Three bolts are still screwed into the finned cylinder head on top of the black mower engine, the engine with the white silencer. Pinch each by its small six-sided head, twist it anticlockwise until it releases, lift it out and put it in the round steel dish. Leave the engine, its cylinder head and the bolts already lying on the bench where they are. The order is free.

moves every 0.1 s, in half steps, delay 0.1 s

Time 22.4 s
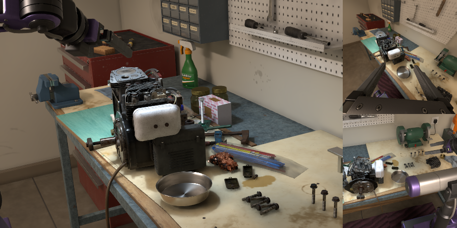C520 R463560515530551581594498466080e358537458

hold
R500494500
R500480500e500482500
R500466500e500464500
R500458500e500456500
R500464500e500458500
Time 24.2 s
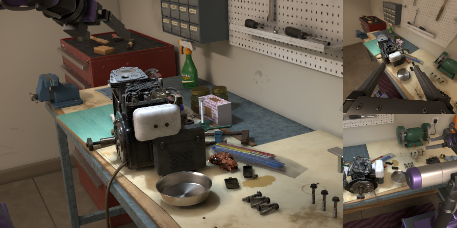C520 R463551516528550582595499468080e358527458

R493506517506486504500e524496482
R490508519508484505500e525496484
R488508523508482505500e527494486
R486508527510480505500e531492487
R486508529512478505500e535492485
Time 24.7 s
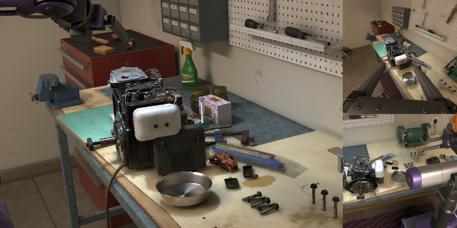C520 R461552521515546587598504481080e364526454

R483510531512478505500e539492487
R481510535511476507500e543492490
R479508536513476507500e545492492
R477508538514474505500e547492496
R475508538516474505500e550492500
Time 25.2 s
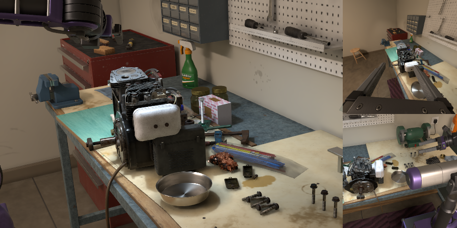C520 R456555530493536593599511503080e375524451

R475508540515474507500e552492504
R472506542516474505500e551492508
R470506542518476505500e549492514
R470506542518476505500e549492520
R468504542518476505500e546494524
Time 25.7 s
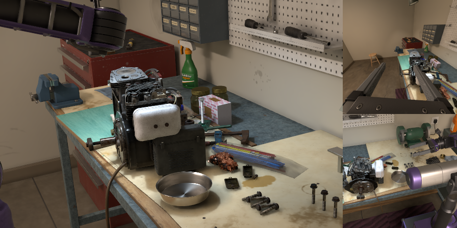C520 R449557541469521593595514529080e389521453

R466504543518478503500e544494530
R466502541518480503500e537494533
R465500539520480502500e535494537
R465500539520482502500e531496541
R463500539518484499500e523496542
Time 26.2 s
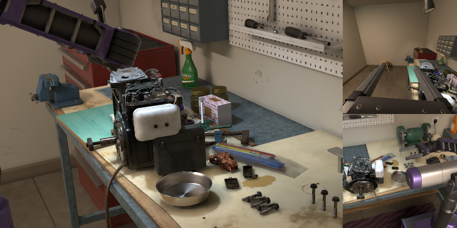C520 R441557551451506587587511548080e400520461

R459500539518484497500e516496545
R450508544515482489500e508496555
R431548559495470459500
R435594561470462429500
R464616549459462418500
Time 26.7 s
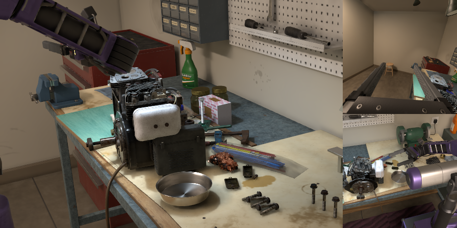C520 R429559562437498578578498563080e403518476

R499614532461464416500e480502571
R526604528465466419500e489506561
R548588526470466423500e495508558
R558572529474464428500e499510556
R565558534480464430500e502512552
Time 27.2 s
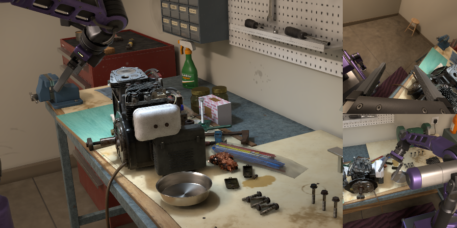C520 R427590575445574539535477591080e398519495

R571544538483466434500e504514548
R572530546487466441500e506514547
R572520552490466445500e510514545
R565510558494466449500e511514539
R559502561498468456500e511516535
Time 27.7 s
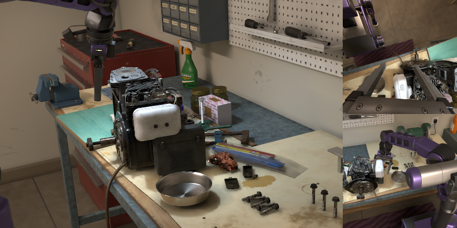C520 R446600586489598515491484598080e400523509

R553496561499472460500e513514531
R547494558501474464500e514514527
R540492555503476468500e512512523
R534490553502478474500e512512521
R528488546502482478500e513510517
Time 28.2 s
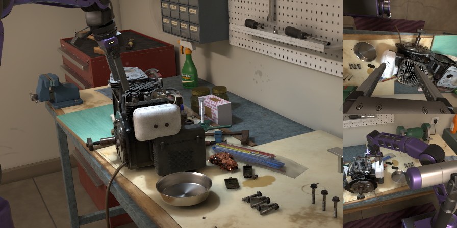C520 R459599602521597515461494592080e404527517

R523488540503486482500e509508513
R515490533503488484500e507506511
R512492523501490488500
R509496515500494494500
R503498508502498498500
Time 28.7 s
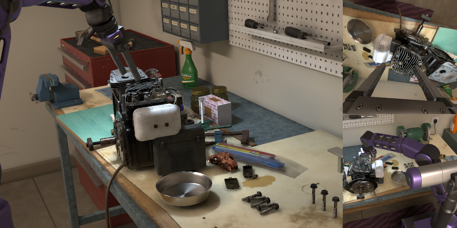C520 R465596612534592520448500586080e406530521

hold
hold
hold
R500502498500510502495
R500502496501524508485
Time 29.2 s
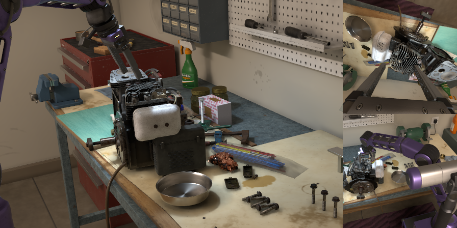C520 R465596613534591522448500585080e406530522

R500504496501540514500
R502504494502556520485
R500508496504568524500
R502508494504578526485
R502508494504580528500
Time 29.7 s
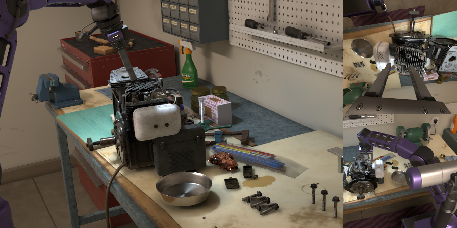C520 R466597612527596511488493599050e408534528

R502510494506582529486
R500510494506580529500
R500510494504578526500
R500520494501572518500
R501530492497562510500
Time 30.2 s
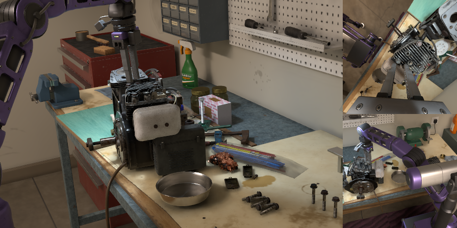C520 R466600611505600503560495580022e416542536

R498530496498546506500
R500522498498530502500
R500512500498514500500
R500504500500504500500
hold
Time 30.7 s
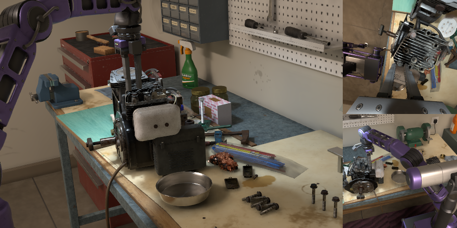C520 R466606610500600500585500552022e416545538

hold
R500508500500500500493
R502514500500502500500
R500516500
R500514500
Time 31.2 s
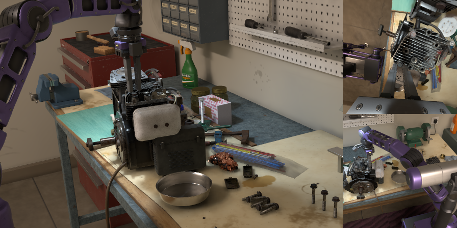C520 R466607610500600500586500551015e416545538

R500512500
R500510500
R500506500
R500506500
hold
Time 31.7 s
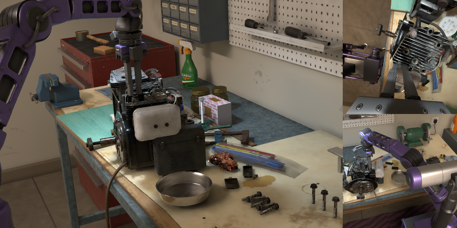C520 R466610610500600501586500551015e416545538

hold
R500502500
R498500500498500500485
hold
R500500502
hold
R500500502500498500500
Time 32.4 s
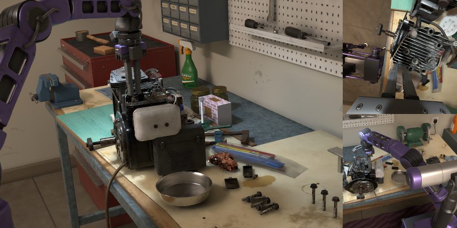C520 R466609610500600500586500551012e416545539

R500500502502488500500
R500500502502470502500
R500500502500436502500
R500498502500406502500
R500498502502390502500
